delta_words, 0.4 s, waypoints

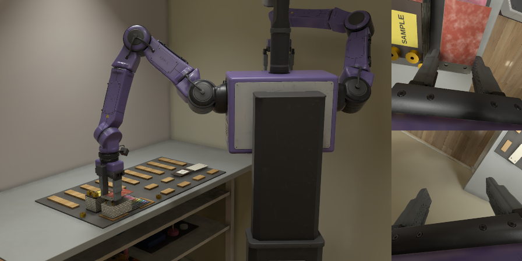R 337 216 1935, 0 100 0, -100 0 -1, 94. L -298 592 1512, -1 100 0, 78 0 -62, 55. Base. Camera 678, 0 24 97, 100 1 0

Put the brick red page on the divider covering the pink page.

R right 0 L down 8 close 8 B500500500
